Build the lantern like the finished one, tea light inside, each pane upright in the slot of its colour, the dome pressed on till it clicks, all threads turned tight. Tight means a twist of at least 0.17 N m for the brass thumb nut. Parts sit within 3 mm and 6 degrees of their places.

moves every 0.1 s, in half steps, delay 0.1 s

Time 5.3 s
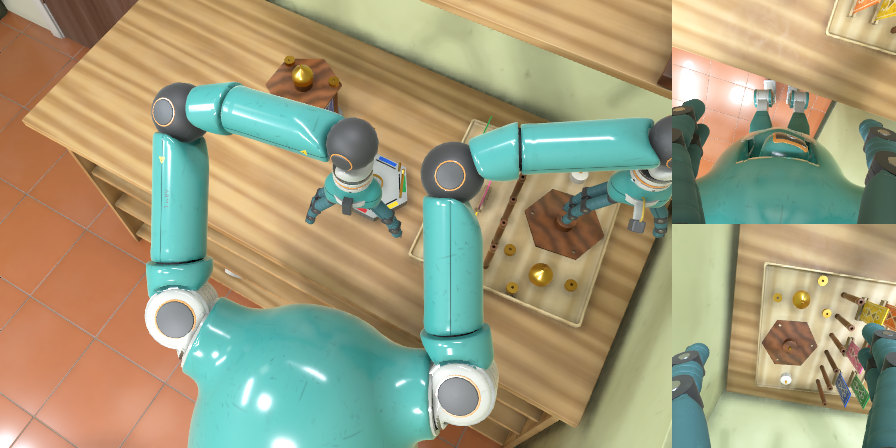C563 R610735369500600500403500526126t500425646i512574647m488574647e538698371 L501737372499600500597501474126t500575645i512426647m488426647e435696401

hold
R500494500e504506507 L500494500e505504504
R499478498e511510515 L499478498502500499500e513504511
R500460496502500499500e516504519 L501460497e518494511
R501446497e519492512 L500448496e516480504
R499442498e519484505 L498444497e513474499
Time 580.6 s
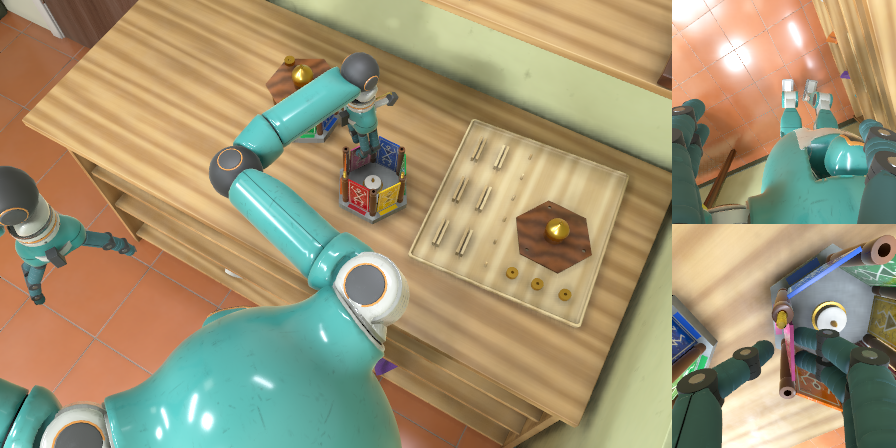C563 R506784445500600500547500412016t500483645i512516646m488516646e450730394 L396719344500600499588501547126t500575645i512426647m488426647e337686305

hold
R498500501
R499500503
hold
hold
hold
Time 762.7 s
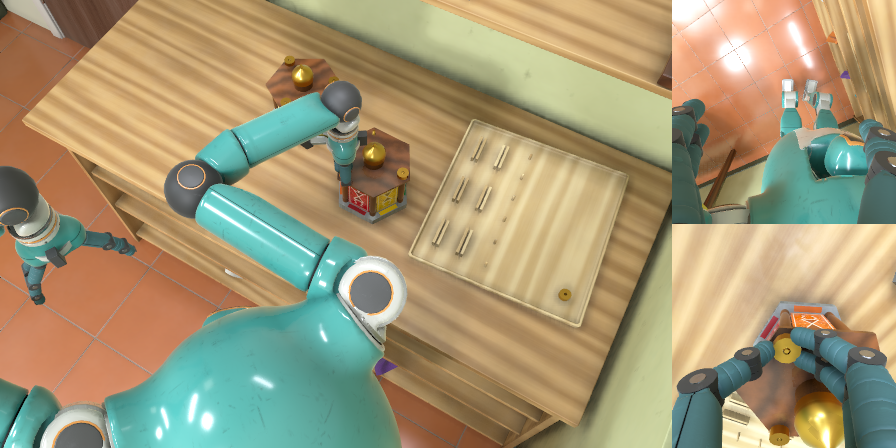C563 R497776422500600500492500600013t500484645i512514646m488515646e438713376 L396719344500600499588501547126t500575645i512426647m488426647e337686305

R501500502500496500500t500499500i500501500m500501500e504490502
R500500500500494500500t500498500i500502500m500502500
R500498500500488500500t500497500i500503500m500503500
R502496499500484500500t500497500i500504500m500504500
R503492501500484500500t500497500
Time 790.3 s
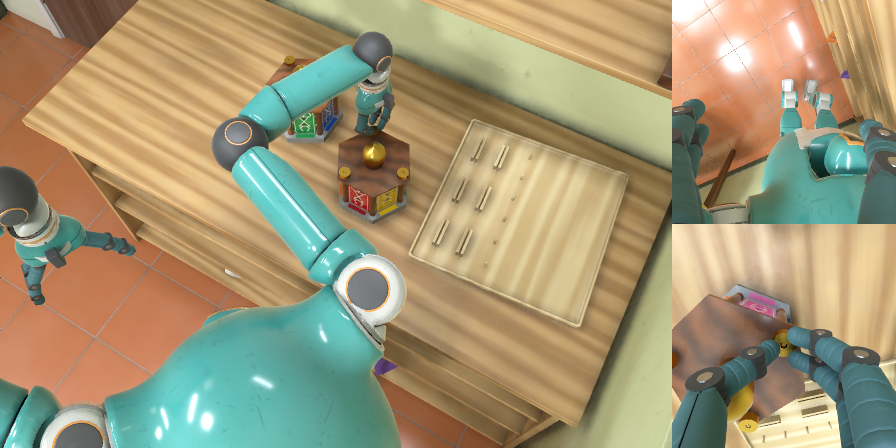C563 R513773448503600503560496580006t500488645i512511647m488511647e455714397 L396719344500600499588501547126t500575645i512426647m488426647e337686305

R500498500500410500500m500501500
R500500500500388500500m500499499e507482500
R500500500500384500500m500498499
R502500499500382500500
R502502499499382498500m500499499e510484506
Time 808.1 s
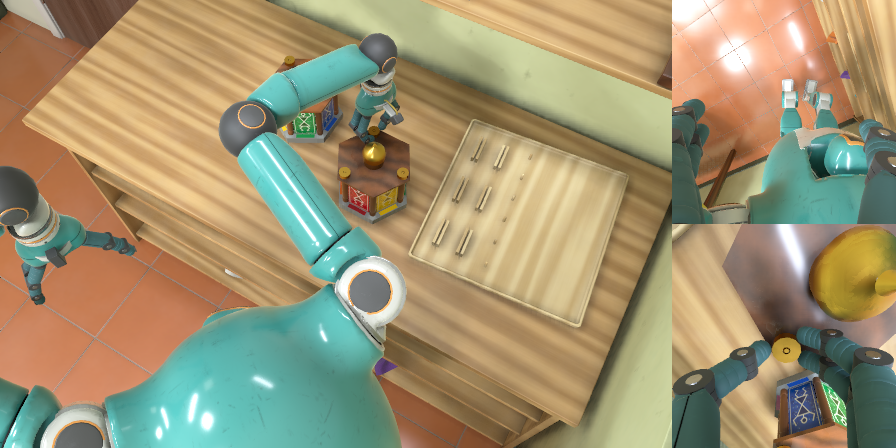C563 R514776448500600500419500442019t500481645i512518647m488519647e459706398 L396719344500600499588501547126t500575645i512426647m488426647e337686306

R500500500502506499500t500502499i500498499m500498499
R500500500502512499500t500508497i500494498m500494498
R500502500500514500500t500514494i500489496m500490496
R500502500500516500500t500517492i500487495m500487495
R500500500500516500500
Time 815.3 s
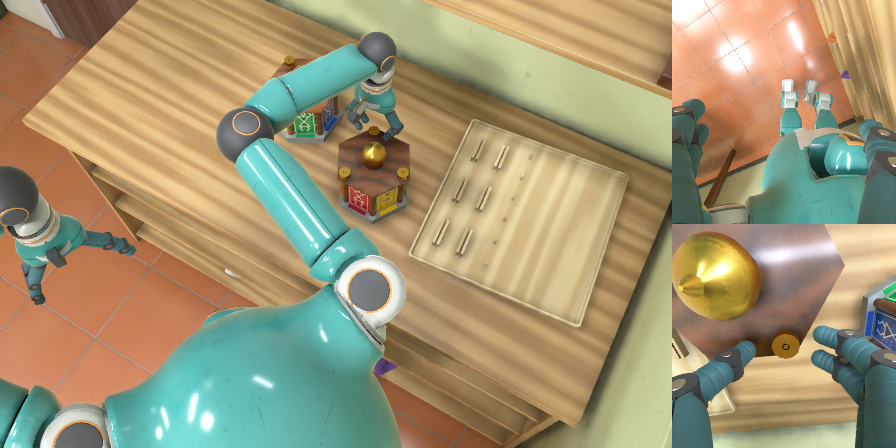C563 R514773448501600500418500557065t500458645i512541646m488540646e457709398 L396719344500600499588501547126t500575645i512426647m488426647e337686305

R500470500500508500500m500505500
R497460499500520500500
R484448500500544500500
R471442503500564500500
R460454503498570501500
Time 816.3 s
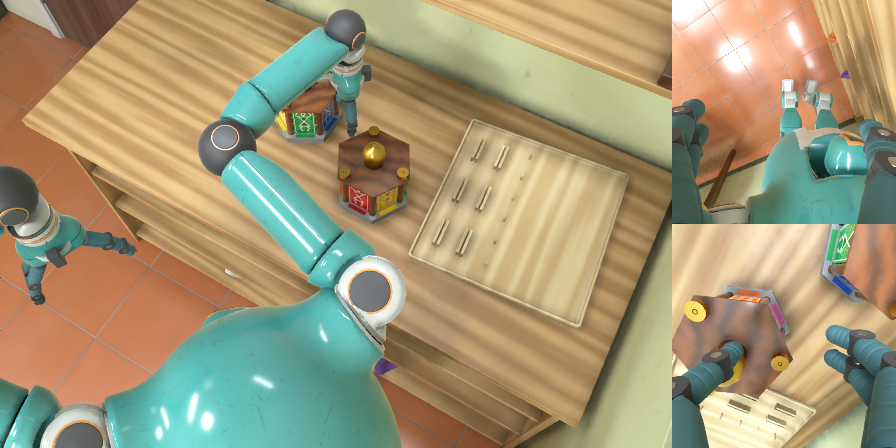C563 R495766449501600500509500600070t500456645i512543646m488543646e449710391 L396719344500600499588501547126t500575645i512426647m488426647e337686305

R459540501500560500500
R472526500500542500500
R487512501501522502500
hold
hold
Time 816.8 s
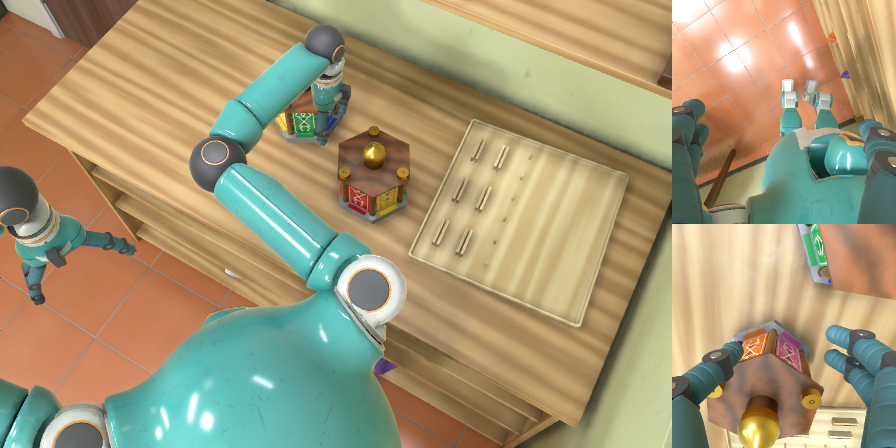C563 R490771449500600500535500594070t500456645i512543646m488543646e446715388 L396719344500600499588501547126t500575645i512426647m488426647e337686305

R500500500500500500500
hold
R500498500
R502490496500490500500
R506482490500478500500
R512480470500458500500
R520486451500440500500
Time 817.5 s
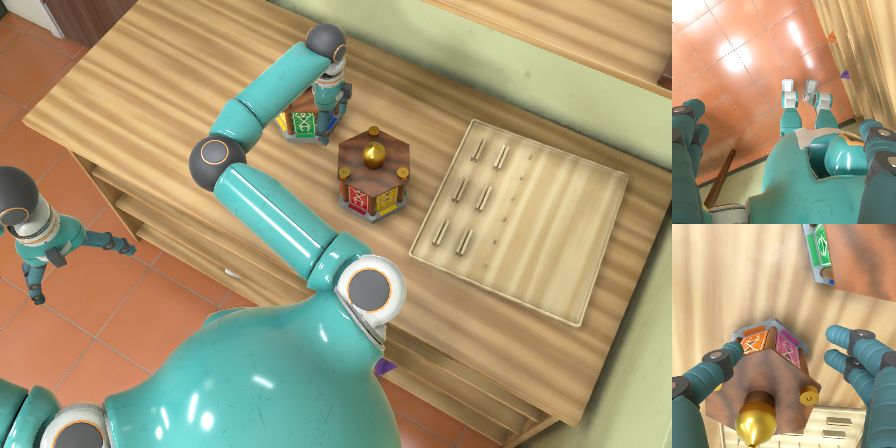C563 R491768447500600500523500597070t500456645i512543646m488543646e445713387 L396719344500600499588501547126t500575645i512426647m488426647e337686305

R527492438500430500500
R528494433500426500500e485478474
R530496432499422498500e488474475
R530498432499422498500
R528498433499424498500
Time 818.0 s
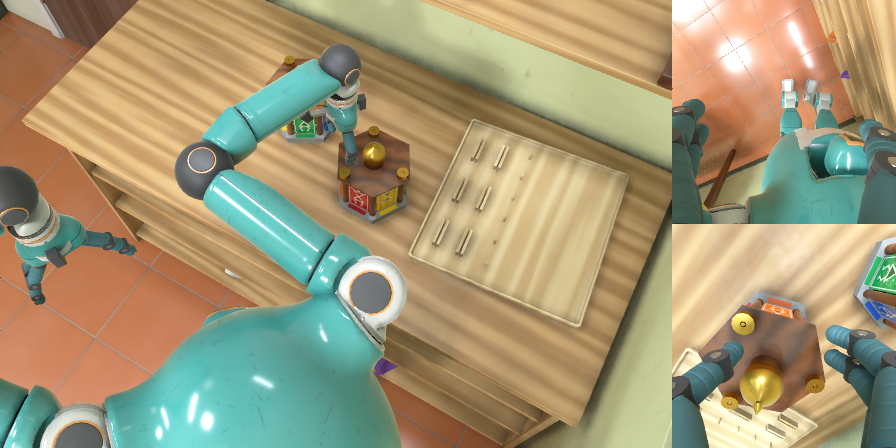C563 R499766430500600500458500591070t500456645i512543646m488543646e441708380 L396719344500600499588501547126t500575645i512426647m488426647e337686305

R528498433499422498500
R530500432499422498500e497476483
R531502434497422499500e502468487
R529512435497422499500
R526522441500426500500
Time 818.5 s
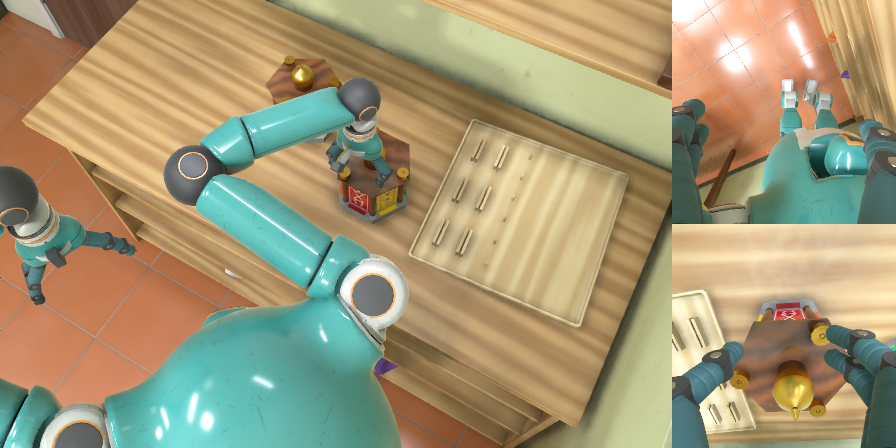C563 R507767411500600500408500540070t500456645i512543646m488543646e441702376 L396719344500600499588501547126t500575645i512426647m488426647e337686305

R520522454500440500500
R514514469499458498500
R507508484499478498500
hold
R500500500
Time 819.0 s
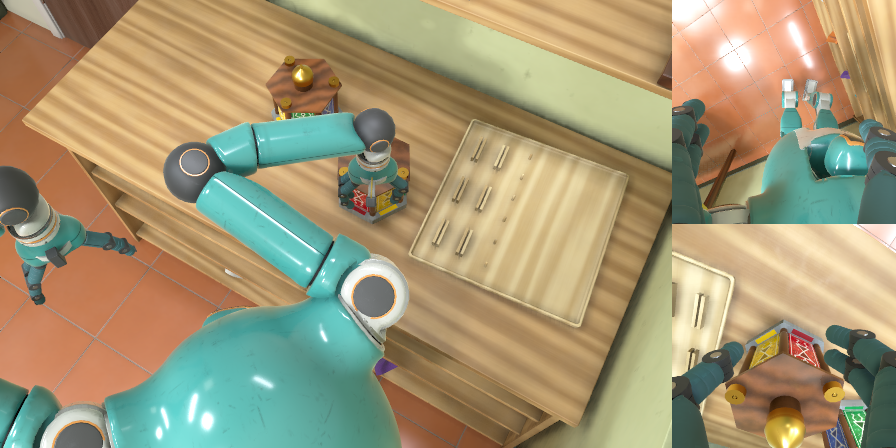C563 R511771402500600501400500501070t500456645i512543646m488543646e441701376 L396719344500600499588501547126t500575645i512426647m488426647e337686305

hold
R500498500500498500500
R502490503500490500500
R506482510500476500500e514476504
R519482528498454501500e524470521
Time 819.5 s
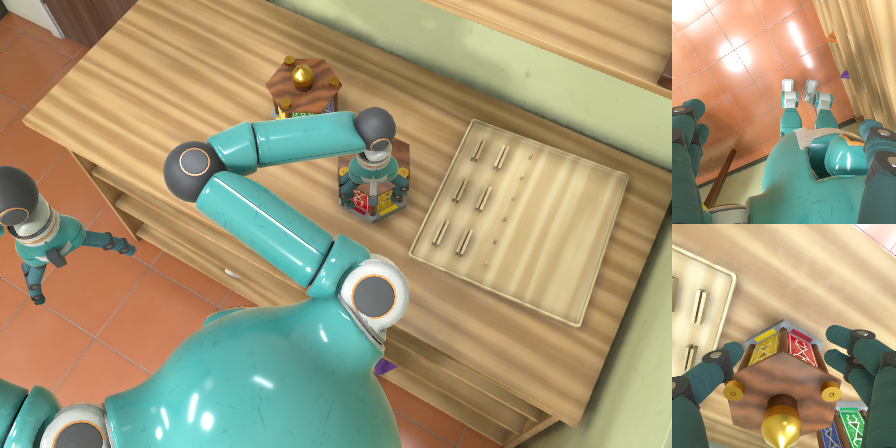C563 R511769403501600501400501492070t500456645i512543646m488543646e442699376 L396719344500600499588501547126t500575645i512426647m488426647e337686305

R530486547500436500500e537472536
R538492557500426500500e543472542
R538492561500422500500
R539498559500420500500
R540498560500420500500
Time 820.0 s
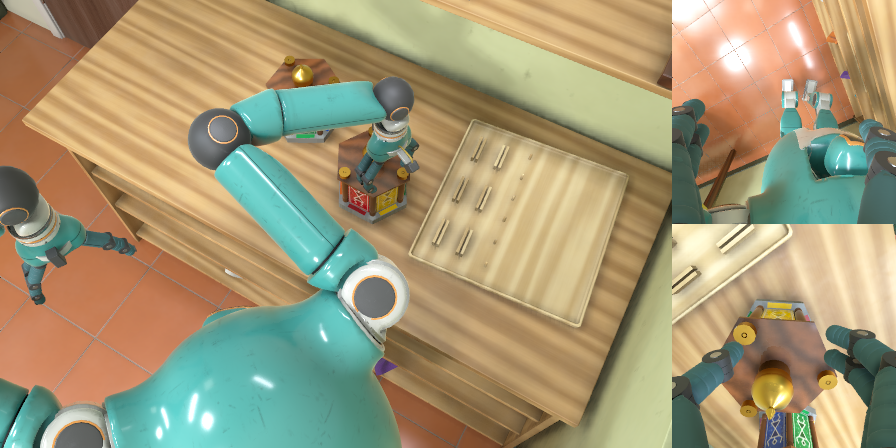C563 R521766418500600500427500431070t500456645i512543646m488543646e454692388 L396719344500600499588501547126t500575645i512426647m488426647e337686305

R540500560500420500500
R540500560502420499500e555482535
R540500560502420499500e557480530
R537502560500422500500
R536512558500420500500
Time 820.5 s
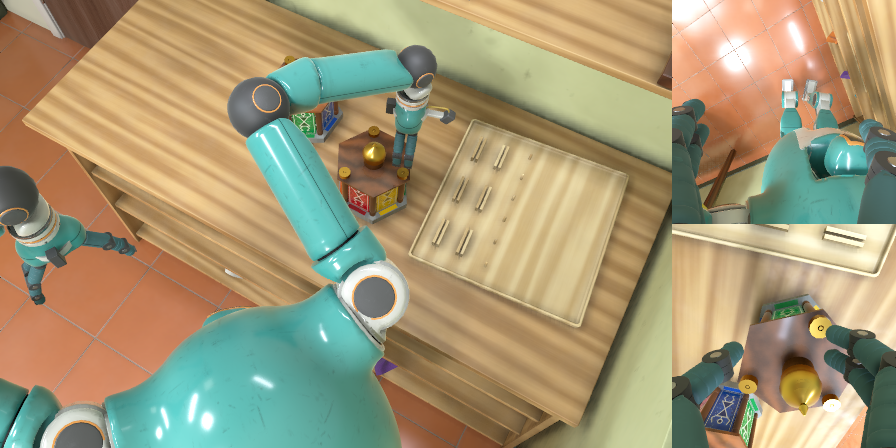C563 R531766434500600500494500400070t500456645i512543646m488543646e469688398 L396719344500600499588501547126t500575645i512426647m488426647e337686305

R534522554502424499500
R529520541502440499500
R519514528503458501500
R508508514501478502500
hold
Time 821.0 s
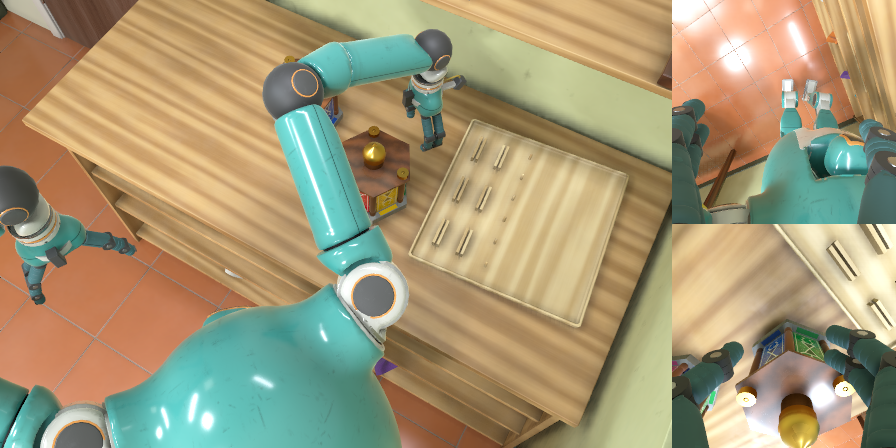C563 R537771444499600500541500409070t500456645i512543646m488543646e479689403 L396719344500600499588501547126t500575645i512426647m488426647e337686305

R500500500
R500500500502500499500
hold
hold
R500480479t500496500i500504500m500504500
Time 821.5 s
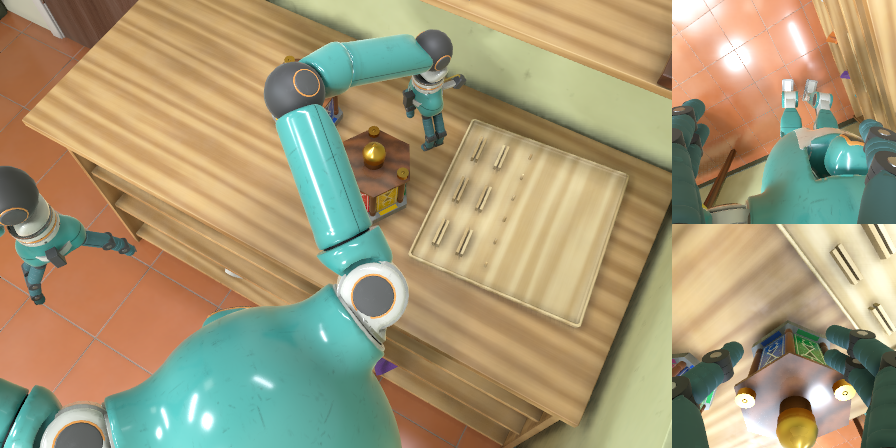C563 R537771444500600501542501409070t500456645i512543646m488543646e479689403 L396719344500600499588501547126t500575645i512426647m488426647e337686305

R499462454t500490500i500510500m500510500
R489450421t500490500
R479450396
R471456383
R466468378497500499500e450452425
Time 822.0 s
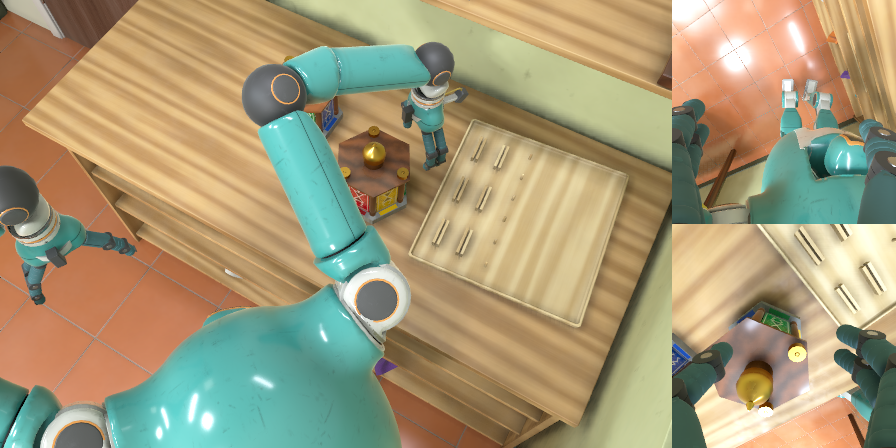C563 R534759422500600501542501409089t500446646i512553646m488552646e470677390 L396719344500600499588501547126t500575645i512426647m488426647e337686306

R462474379
R464474382e443482429
R470480404e445504449
R478486434e464506466
R490494467
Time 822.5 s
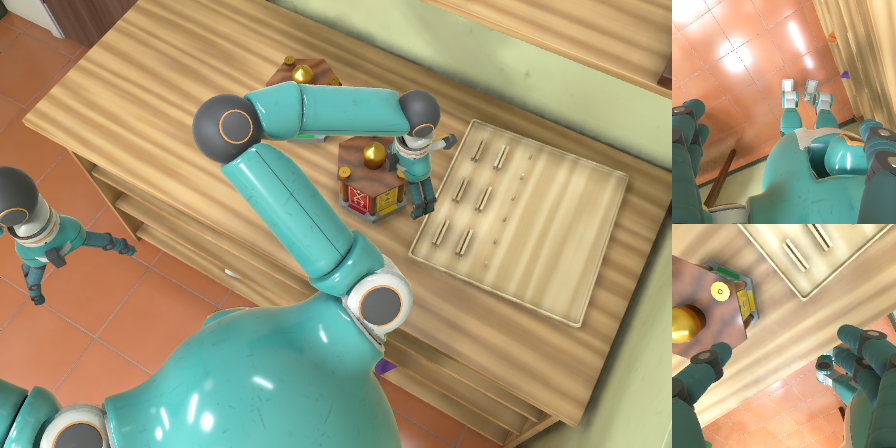C563 R525754395500600501542501409090t500446645i512553646m488553646e457672373 L396719344500600499588501547126t500575645i512426647m488426647e337686305

hold
hold
hold
hold
hold
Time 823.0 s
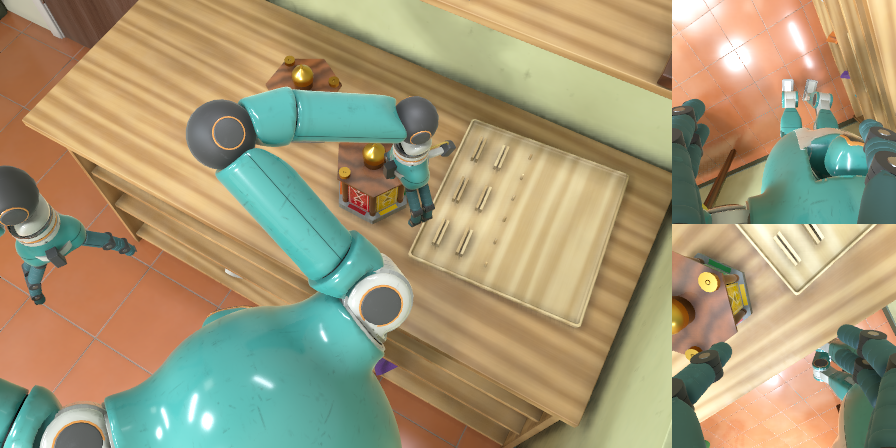C563 R525753393500600500542500409090t500446645i512553646m488553646e457672373 L396719344500600499588501547126t500575645i512426647m488426647e337686305

hold
hold
hold
hold
hold
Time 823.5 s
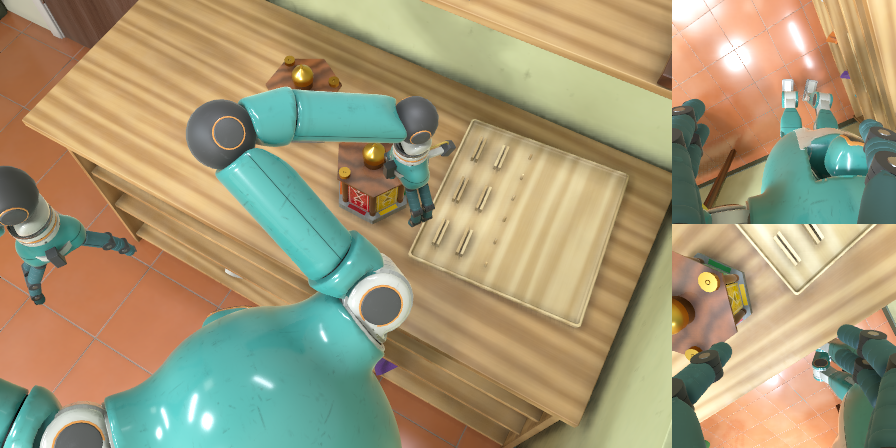C563 R525753394500600500542500409090t500446645i512553646m488553646e457672373 L396719344500600499588501547126t500575645i512426647m488426647e337686305

done
